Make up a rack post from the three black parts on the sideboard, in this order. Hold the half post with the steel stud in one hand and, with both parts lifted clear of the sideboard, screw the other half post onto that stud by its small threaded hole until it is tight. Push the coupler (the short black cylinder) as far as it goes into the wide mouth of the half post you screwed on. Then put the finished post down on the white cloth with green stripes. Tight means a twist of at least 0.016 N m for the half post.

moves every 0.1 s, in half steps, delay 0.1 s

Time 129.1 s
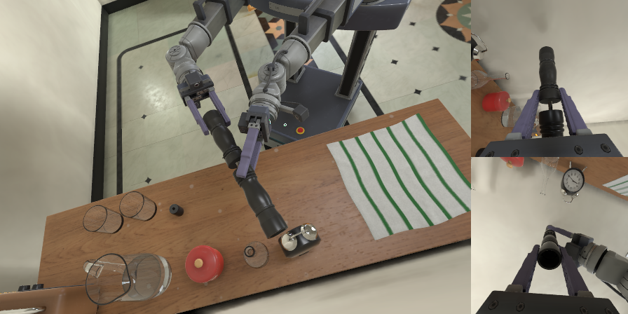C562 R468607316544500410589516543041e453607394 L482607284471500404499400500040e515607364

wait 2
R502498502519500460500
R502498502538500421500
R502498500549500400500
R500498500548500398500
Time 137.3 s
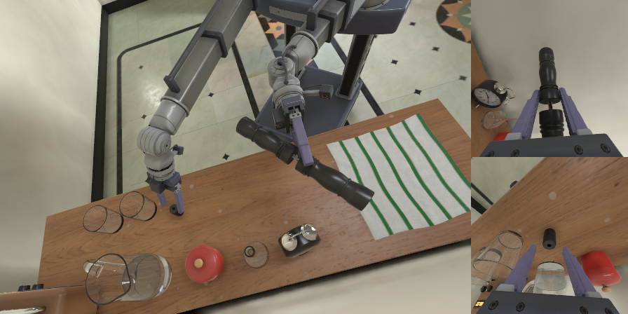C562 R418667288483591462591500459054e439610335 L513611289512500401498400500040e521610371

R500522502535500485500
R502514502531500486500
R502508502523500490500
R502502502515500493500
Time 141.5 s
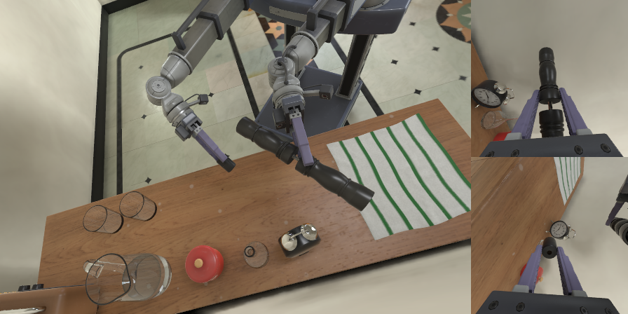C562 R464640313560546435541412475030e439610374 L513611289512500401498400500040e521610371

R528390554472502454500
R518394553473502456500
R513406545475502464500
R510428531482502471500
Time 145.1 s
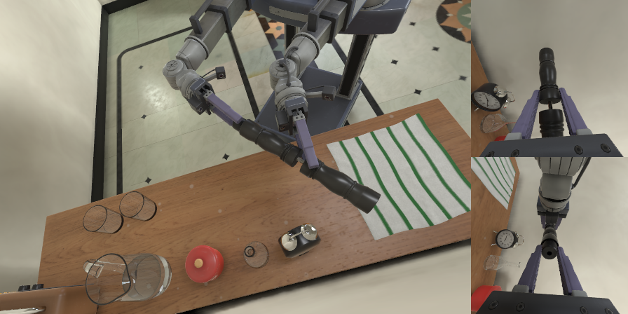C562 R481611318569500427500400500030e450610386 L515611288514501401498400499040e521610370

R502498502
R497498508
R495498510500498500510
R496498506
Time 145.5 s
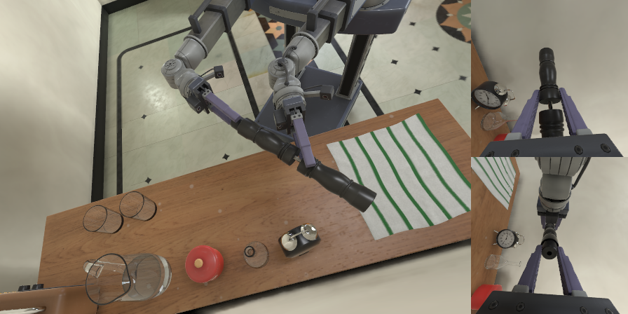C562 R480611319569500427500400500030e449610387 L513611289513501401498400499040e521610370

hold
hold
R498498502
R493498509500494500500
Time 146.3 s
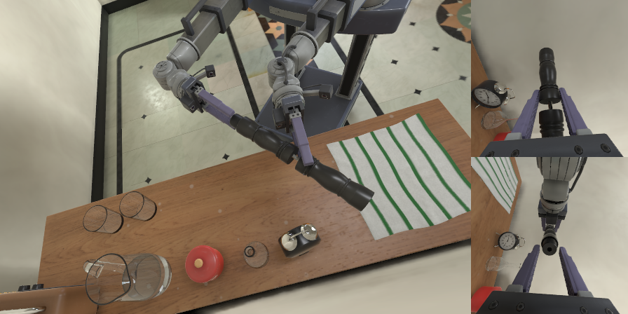C562 R476611323574500433500400500040e444610386 L513611289512500401498400500040e521610371

hold
hold
R502498500500500500474
hold
hold
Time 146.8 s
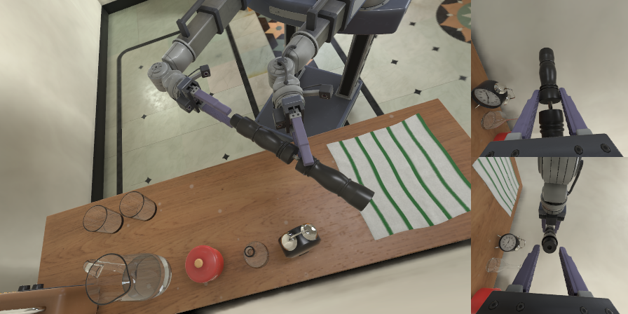C562 R475611324576500435500400500040e441610385 L513611289512500401498400500040e521610371

hold
hold
hold
hold
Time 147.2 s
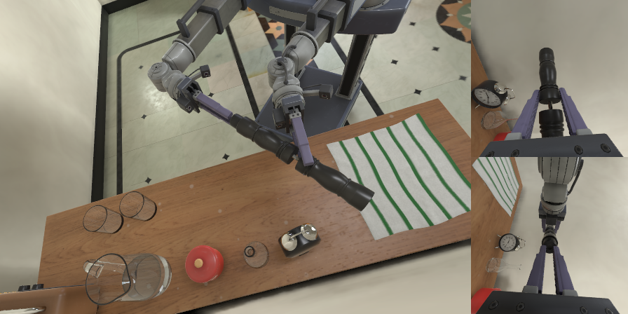C562 R475611323576500435500400500014e441610385 L513611289512500401498400500040e521610371

R506498498
R511498491
R519498487
R521498484
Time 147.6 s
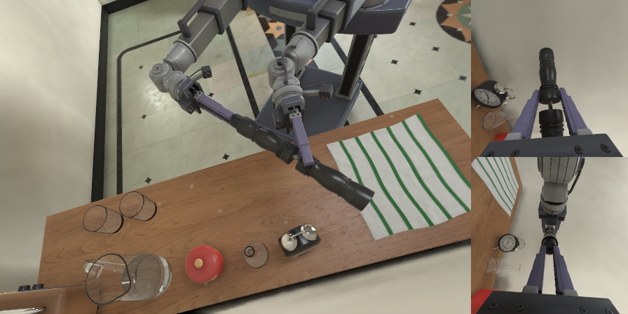C562 R476611322576500435500400500014e442610384 L513611289513500401498400500040e521610371

R525498482502500498500
R527498480506500494500
R527498482511500489500
R525498484515498485500
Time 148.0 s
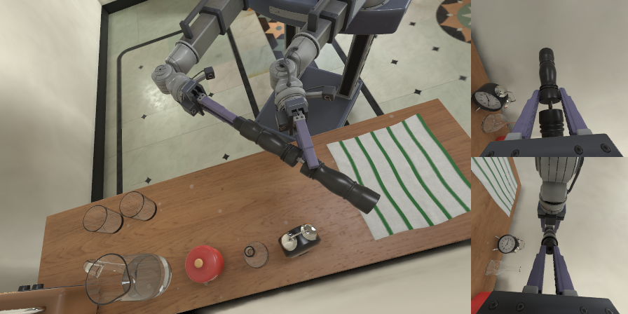C562 R478611320576500435498400497014e443610383 L515611288514501401498400499040e522610370

R525496484517498485500
R525496484515500487500
R523496486509500491500
R521496486
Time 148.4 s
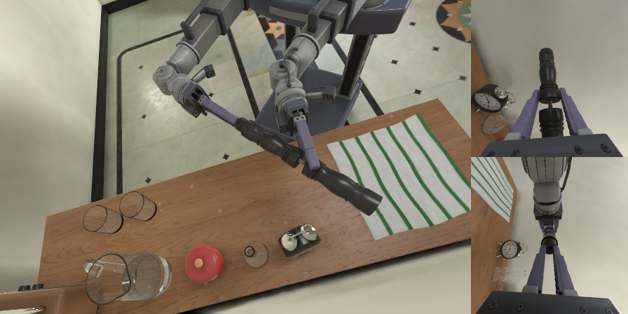C562 R479611320576501435490401487014e444610382 L516611287515501401498400499041e521610369

hold
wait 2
R515496493
R506498502
R491498513
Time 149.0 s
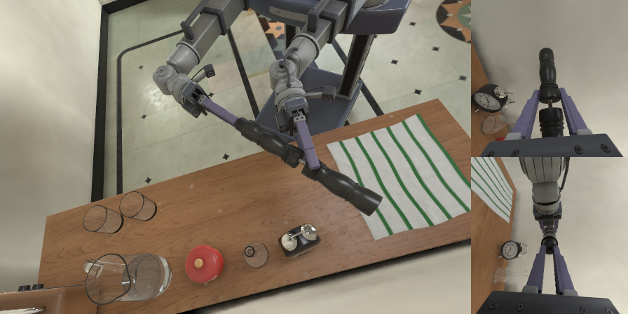C562 R479611320576500435489401487014e444610382 L515611287515501401498400499040e521610369

R476496524
R458498533
R441498541500502500500 L502498504500500500500
R425498544500508500500 L512502499502498496500
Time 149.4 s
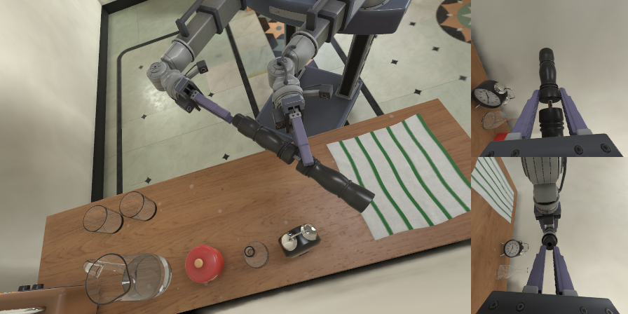C562 R473611325576500435489402487014e440610386 L513611289512500401498400500040e521610371

R413498543500512500534 L524506498505494492500
R407498537500514500500 L550514496509488485500
R408498531500516500500 L572522495514482479500
R428498524500514500500 L594532495522478472500
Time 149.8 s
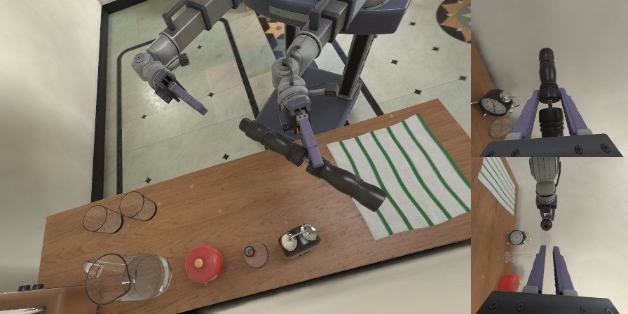C562 R455611333571500429488402488014e429610395 L520613289518504402491401495040e523610370

R453498518 L604536496528476468500
R479498508500504500500 L606540502531478466500
L605542504534480467500
L605544510536480469500
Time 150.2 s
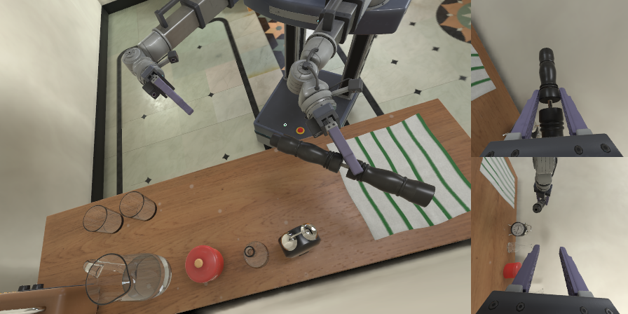C562 R446611336567500425487402488045e422610401 L540620288535516408471408474040e530610368

L601546512540482469500
L596546517542484471500
R500498502 L594546519544486473500
L590548523546490474500
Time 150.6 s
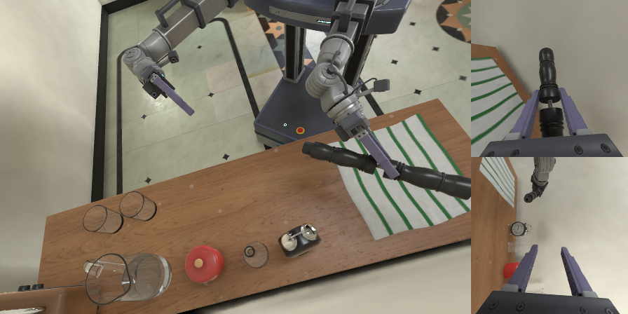C562 R447611336567500425487402488048e422610401 L560630290550531419458427446040e539610364

L584548526546492478500
L579548530549494480500
L575546530549496482500
L569546533551500484500
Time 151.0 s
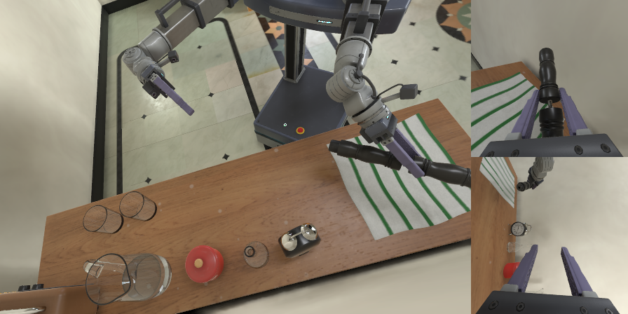C562 R447611336567500425487402488048e422610401 L577640296560546435452456424040e548610361

L565546533551502486500
L557542534549504490500
L546538531544506495500
L532526522532506498500
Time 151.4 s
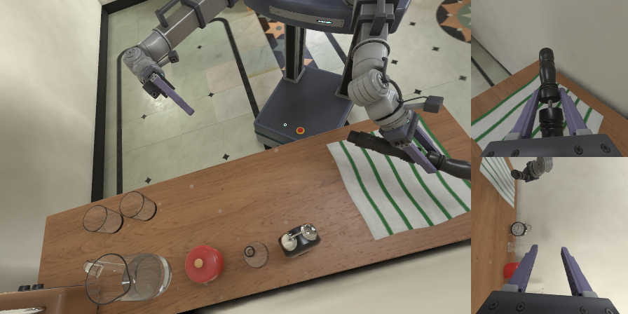C562 R447611336567500425487402488048e422610401 L590649302563561452448488416040e556610357

L521516514522504498500
R500498500 L509506507
hold
hold
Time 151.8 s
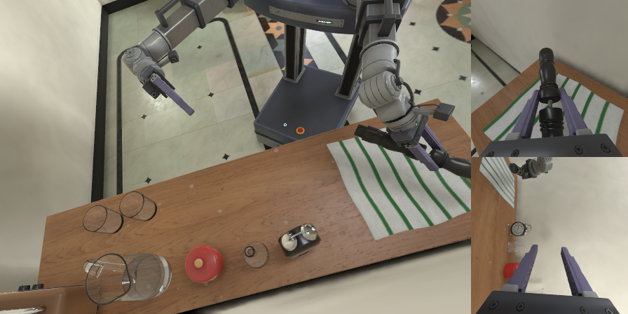C562 R447611336567500425487402488048e422610401 L593652305563566459446500416040e560610355

L500498502500500500500
hold
R500502502 L500502500
R500512502e500516500 L500512500e498516500
R500528500e500532500 L500528500e500532500
R500546500e500542500 L500546502e502542500
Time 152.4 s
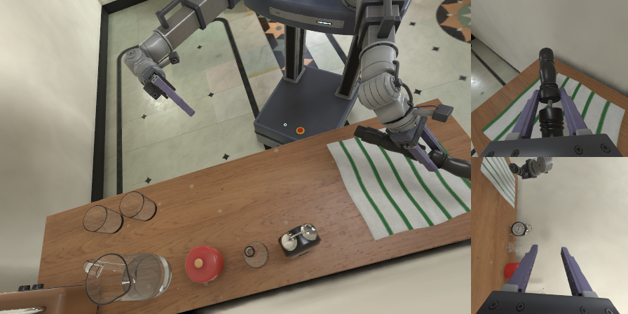C562 R447613336567500425487402488048e422611401 L593654305563566459446500416040e560611355

R500558500e500548500 L500558502e504548498
R500556502e500550500 L500556500e502550498
R500554502e500548500 L500554500e502548498
R500550502e500548500 L500552500e500548498
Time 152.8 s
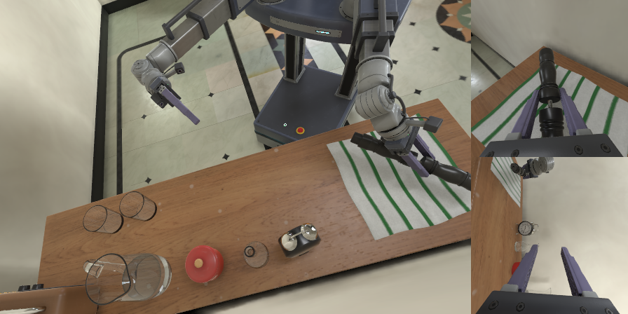C562 R447623336567502425488402487048e422621401 L593664305562567459446500416040e560621355

R500550500e500546500 L500552502e500546500
R500550500e500548500 L500550502e500548500
R500542500e500548500 L500542502e496548502
R500528502e500538500 L500528500e496538502
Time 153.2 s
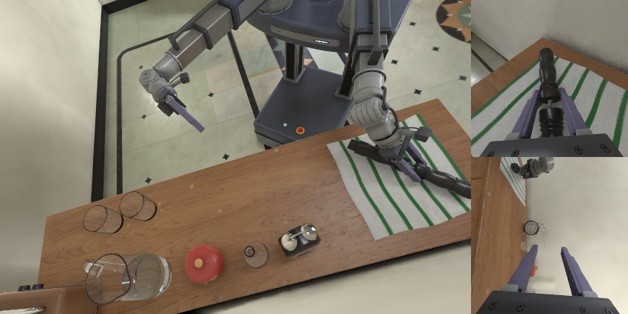C562 R447632336567502425488402487048e422631401 L593673305562567459446500416040e560631355

hold
hold
hold
hold
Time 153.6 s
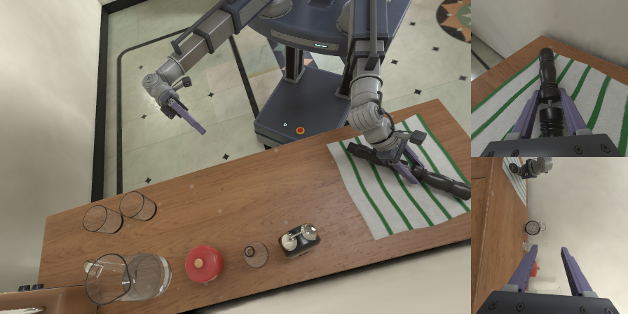C562 R447636336567500425487402488048e422635401 L593677305563566459446500416040e560635355

R500498500 L500500502500500500524
hold
hold
L500498500
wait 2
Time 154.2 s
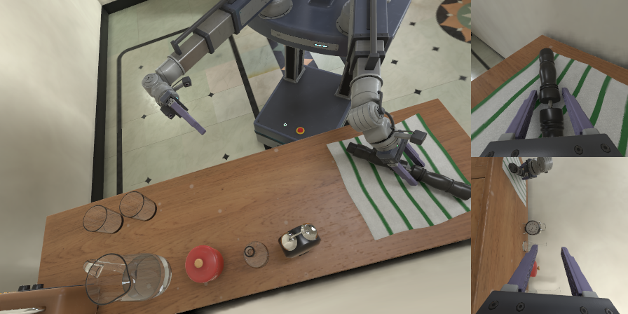C562 R447636336567500425487402488048e422635401 L593677305563566459446500416056e560635355

hold
hold
hold
hold
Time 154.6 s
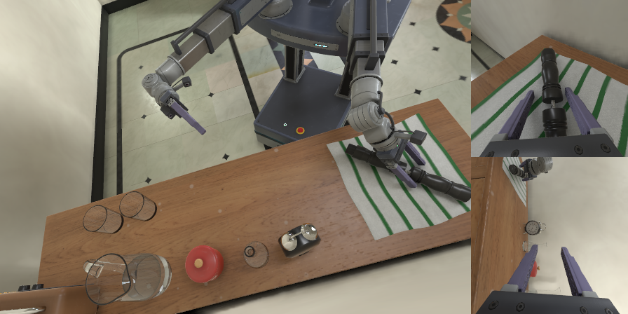C562 R447636336567500425487402488048e422635401 L593677305563566459446500416064e560635355

R500496500 L500496500
R500486500e500490500 L500488500e500490500
R500470502e500472500 L500470502e500472500
R500452502e500458500 L500452502e498458500
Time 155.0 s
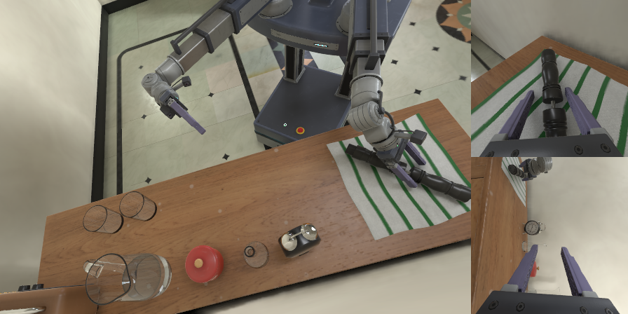C562 R447634336567500425487402488048e422635401 L593676305563566459446500416064e560635355

R500442502e500452500 L500442502e496452502
R500438500e500452500 L500438500e496452502
R500440500e500452500 L500440500e496452502
R500442500e500452500 L500442500e498452500
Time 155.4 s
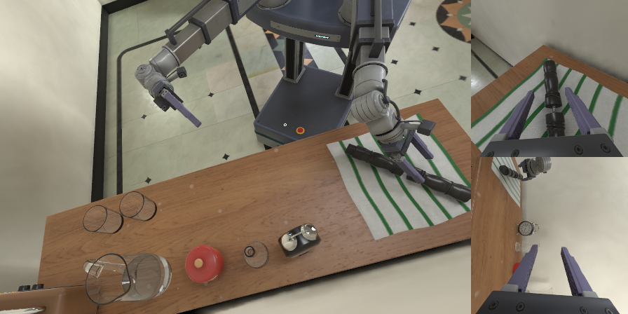C562 R447624336567499425486402489048e422625401 L593665305564565458446500416064e559625355

R500448500e500452500 L500448500e500452500
R500458502e500452500 L500458500e504452498
R500474502e500470500 L500474500e504470498
hold
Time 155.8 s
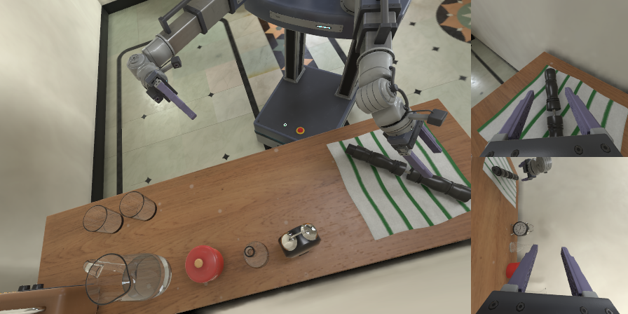C562 R447615336567500425487402488048e422616401 L593656305563566459446500416064e560616355

R500500500 L500500502
hold
hold
hold
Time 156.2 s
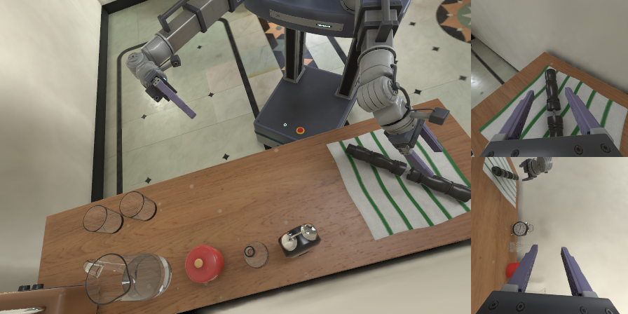C562 R447615336567500425487402488048e422614401 L593656305563566459446500416064e560614355

L500498500
hold
hold
hold
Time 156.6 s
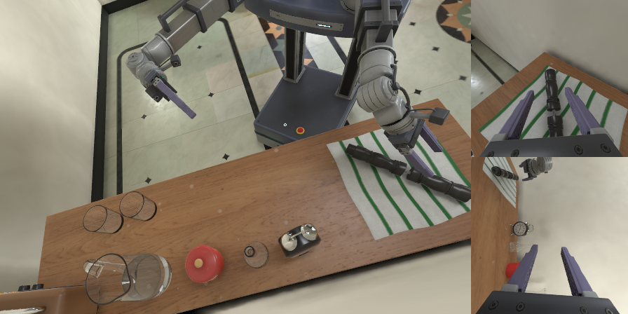C562 R447615336567500425487402488048e422614401 L593656305563566459446500416064e560614355

hold
hold
hold
hold
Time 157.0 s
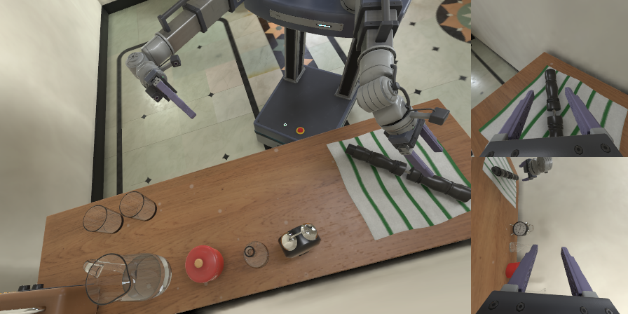C562 R447614336567500425487402488048e422614401 L593656305563566459446500416064e560614355

done
